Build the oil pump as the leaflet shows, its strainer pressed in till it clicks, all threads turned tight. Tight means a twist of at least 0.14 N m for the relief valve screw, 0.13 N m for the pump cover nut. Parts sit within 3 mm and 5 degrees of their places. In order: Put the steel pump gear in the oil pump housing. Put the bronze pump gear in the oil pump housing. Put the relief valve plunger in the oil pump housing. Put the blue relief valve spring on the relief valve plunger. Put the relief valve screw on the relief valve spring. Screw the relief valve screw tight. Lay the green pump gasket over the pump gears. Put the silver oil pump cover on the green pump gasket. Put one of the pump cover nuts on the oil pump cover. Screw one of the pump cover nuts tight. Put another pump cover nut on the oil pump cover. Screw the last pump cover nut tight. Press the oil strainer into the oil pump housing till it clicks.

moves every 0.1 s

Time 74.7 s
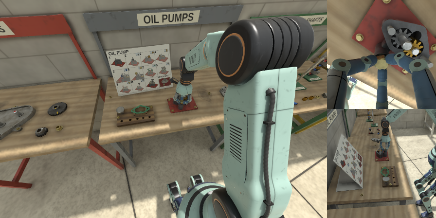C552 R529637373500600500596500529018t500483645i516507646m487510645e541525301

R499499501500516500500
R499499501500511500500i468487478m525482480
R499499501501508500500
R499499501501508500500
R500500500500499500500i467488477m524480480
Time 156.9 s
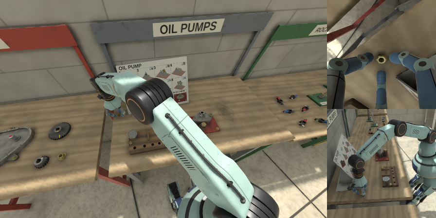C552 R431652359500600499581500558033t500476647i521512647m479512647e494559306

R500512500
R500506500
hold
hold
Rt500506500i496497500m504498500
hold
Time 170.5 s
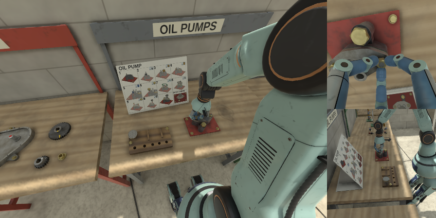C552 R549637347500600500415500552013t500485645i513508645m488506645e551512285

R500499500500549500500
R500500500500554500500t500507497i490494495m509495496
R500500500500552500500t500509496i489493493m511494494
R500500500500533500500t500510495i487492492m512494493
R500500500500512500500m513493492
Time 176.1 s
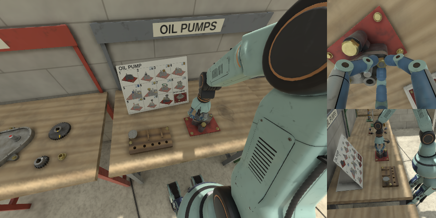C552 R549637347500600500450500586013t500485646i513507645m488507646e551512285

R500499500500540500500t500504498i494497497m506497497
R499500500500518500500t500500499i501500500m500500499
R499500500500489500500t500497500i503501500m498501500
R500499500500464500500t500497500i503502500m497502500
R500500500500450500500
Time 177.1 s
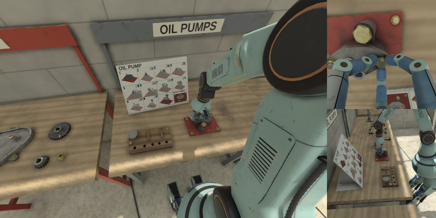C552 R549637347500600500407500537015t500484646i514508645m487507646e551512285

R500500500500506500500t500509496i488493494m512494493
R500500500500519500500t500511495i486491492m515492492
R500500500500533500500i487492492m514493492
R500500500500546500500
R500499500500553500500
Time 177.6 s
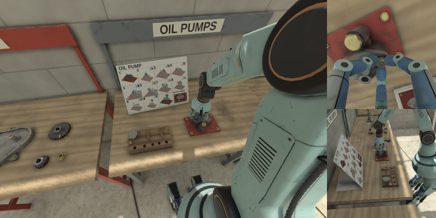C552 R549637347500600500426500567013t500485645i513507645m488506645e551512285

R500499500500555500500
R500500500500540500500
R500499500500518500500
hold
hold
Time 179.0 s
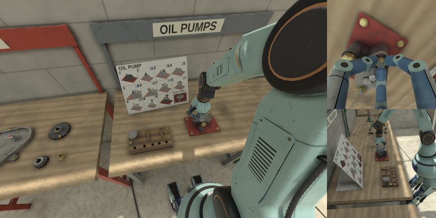C552 R549637347500600500477500597014t500484646i512508645m487506646e550513285

R500499500500456500500t500497500i503501500m498502500
R500499500500447500500i503501500
R500500500500447500500t500499501i502500501m499502501
R500500500500456500500t500504499i495497499m505497498
R500500500500467500500t500510497i489493495m512494495
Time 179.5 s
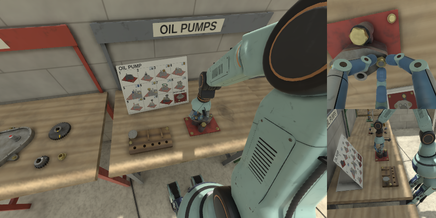C552 R549636347500600500410500544016t500483646i514508646m487507645e551512285

R500500500500483500500t500513494i485491491m516491491
R500500500500497500500m513493493
R500500500500512500500t500506497i491495495m508496496
R500500500500524500500i492495496
R500500500500538500500
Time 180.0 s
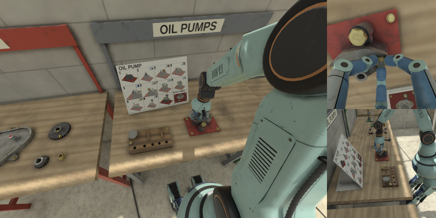C552 R549637347500600500419500558013t500484646i513507645m488506645e551512285

R500500500500550500500
R500500500500554500500t500508497i490494495m510495495
R500500499500551500500t500506497i492495496m508496496
R500500499500532501500t500502499i497498499m503499499
R500500500500507501500t500499500i501500500m499500500
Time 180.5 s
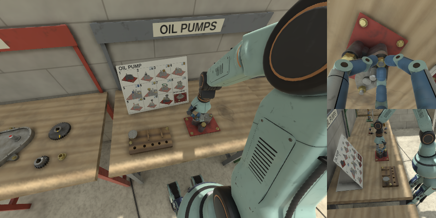C552 R549637347499600500483500598014t500484646i513508646m488507645e551512285

R499500500500479500500t500497500i503501500m498501500
R499500500500457500500t500497500
R500500500500446500500
R500500500500447500500t500503501i498499501m499502501
R500500500500455500500t500502499i497499499m503499499
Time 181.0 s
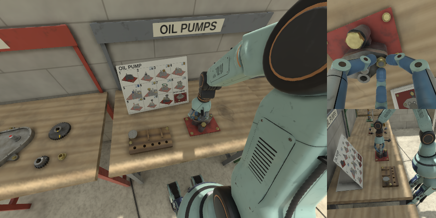C552 R549637347499600500417499555019t500482646i515508646m485508646e551512285

R500500500500467500500t500507497i492495496m509495496
R500500500500483500500t500510494i487492492m515492492
R500500500500497500500t500510495i487492492m513492492
R500499500500511500500t500505498i493495496m507496496
R500499500500525500500
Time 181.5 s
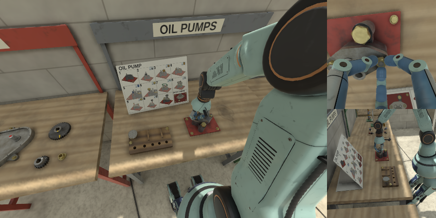C552 R549637347499600500411499547013t500484645i513507645m488506645e551512285

R500500500500539500500
R500500500500550500500
R500499499500555500500t500506497i492495496m508496496
R500499499500552500500t500505498i493496497m507497497
R500500499500532500500t500502499i498499499m503499499
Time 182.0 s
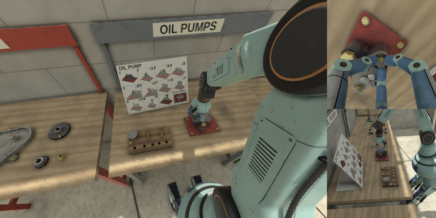C552 R549637347499600500474500597014t500484645i513507645m488507645e551512285

R500500500500507500500t500499500i501501500m499500500
R500500500500478500500t500498500i502501500m499500500
R500500500500457500500t500498500
R500500500500448500500
R500500500500446500500t500502502i499499502m501500501
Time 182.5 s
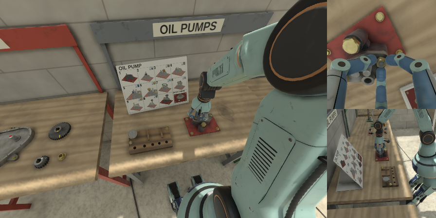C552 R549637347499600500428499569018t500482645i515508645m486507646e551512285

R500500500500455500500t500502502m499502501
R500500500500467500500t500503501i502501501
R500500500500483500500t500501499i497498498m504498498
R500500500500497500500t500506496i491495494m510494495
R499500500500512500500t500508495i487493493m513492493
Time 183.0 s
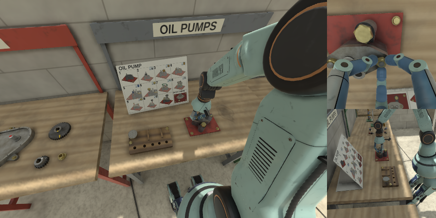C552 R549637347499600500408499539014t500484646i513508645m488507646e551512285

R499500500500524500500t500508496
R500499500500538500500t500508496i489494494m512494494
R500499500500550500500t500509496
R500499500500555500500i488493494m513494493
R500499500500551500500t500508496i491495495m510495494
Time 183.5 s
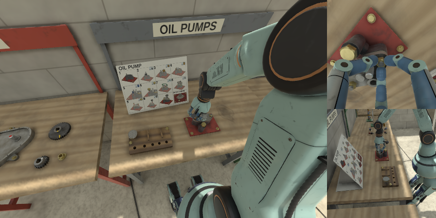C552 R549637347499600500456500590013t500485645i512507645m488506645e551512285

R500499500500533500500t500502499i497498498m504498498
R500499500500508500500t500499500i501501500m499500500
R499499500500479500500t500497500i503502500m497502500
R499500500500457500500
R500500500500447500500m499501500
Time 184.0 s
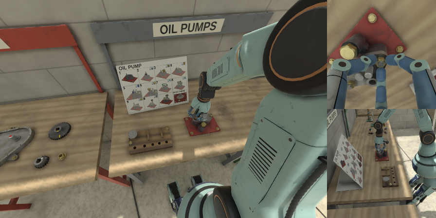C552 R549637347499600500444499583019t500482646i515509645m485508646e551512285

R500500500500445500500t500503501i498499501m502500501
R500500500500455500500t500503501i498499501
R500500500500467500500t500498501
R500500500500483500500t500502498i498499498m503498498
R500500500500497500500t500507496i492495495m509495495
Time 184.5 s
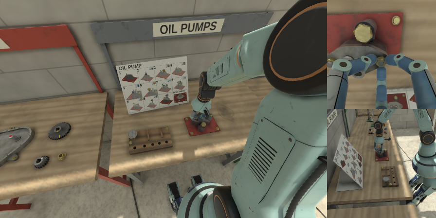C552 R549636347499600500406499535016t500483646i514508646m488507646e551512285

R500500500500512500500t500511495i487492492m513492492
R500500500500525500500t500507497i491495495m509495495
R500500499500539500500
R500500499500549500500
R500500500500553500500t500508497i491494495m510494494
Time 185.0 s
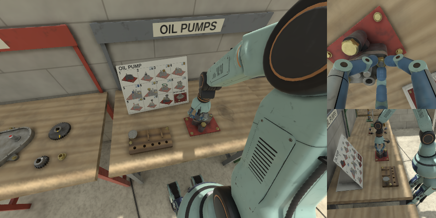C552 R549637347499600500448499585013t500485645i512508645m488507645e551512285

R500500500500551500500t500509496i489493494m512493493
R500500500500532500500t500510495i488493493m513492492
R500500500500512500500
hold
hold
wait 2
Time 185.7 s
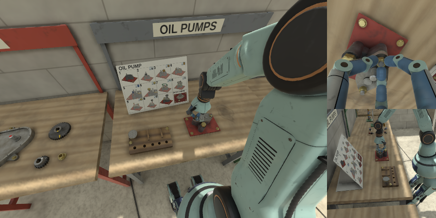C552 R549637347500600500484500599012t500485645i512508645m488506645e551512285

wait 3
R499500500500499500500t500505498i494496497m507496496
R499500500500495500500t500501500i499500500m501500500
R500500500500477500500t500498500i502501500m498501500
R500500500500457500500t500497500i503501500m498502500
R500501500500447500500
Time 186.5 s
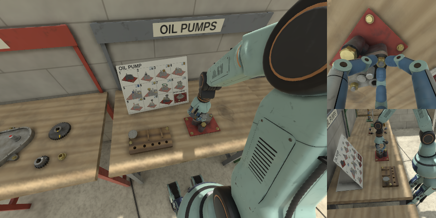C552 R549637347499600500452499588017t500483645i513509645m486507646e551512285

R500501500500447500500t500498501i500499502m499501501
R500500500500455500500t500503499i497497499m505498498
R500500500500467500500t500508497i490494496m511494495
R500500500500483500500t500512494i486491491m515491491
R500500500500497500500t500510495
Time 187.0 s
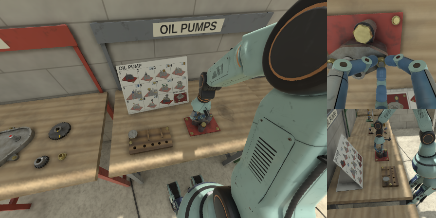C552 R549637347499600500407499536013t500485645i512508645m488506645e551512285

R500499500500512500500t500505498i493495496m508496496
R500499500500525500500
R500499500500538500500
R500500499500550500500
R500500499500555500500t500507497i491495495m510495495
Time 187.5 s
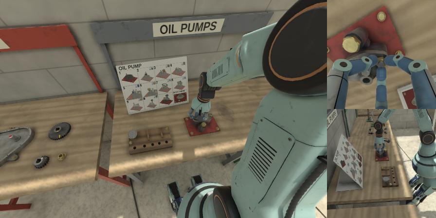C552 R549637347499600500439499579013t500484645i513507645m488507645e551512285

R500499500500551500500t500506498i492496496m508496496
R500499500500531500500t500502500i498498499m503498499
R500500500500507500500t500498500i501500500m499500500
R499500500500478500500t500497500i502501500m498501500
R499500500500457500500
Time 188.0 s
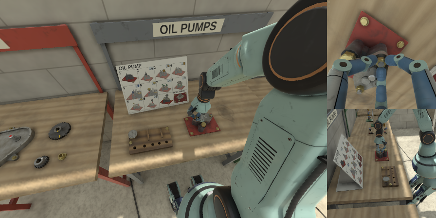C552 R549637347500600500477500597016t500483646i513508646m487507645e551512285

R500500499500447500500
R500500499500446500500t500502501i499499501m501500501
R500500500500456500500m498502501
R500500500500468500500t500503501
R500500500500483500500t500501499i498499499m503499499
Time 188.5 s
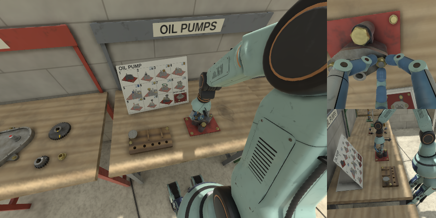C552 R549637347499600500408499540018t500483647i514508646m485509646e551512285

R500500500500497500500t500505497i492495496m510495496
R500500501500511500500t500507496i490494494m512493494
R500500501500524500500t500505498i493495496m508495496
R500499500500539500500t500506497i491496495m508495496
R500499500500550500500
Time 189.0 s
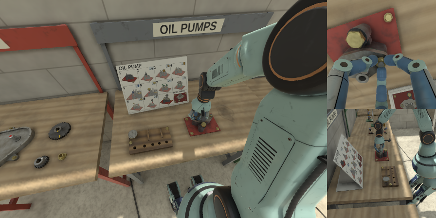C552 R549637347499600500424499565014t500484645i513507646m488507645e551512285

R500500500500555500500t500507497i490496495m508495495
R500499500500552500500t500506498i492496496m507495496
R500499500500532500500t500502499i498499499m503499499
R500499500500506500500t500499500i501500500m499501500
R500499500500479500500t500497500i503501500m497502500
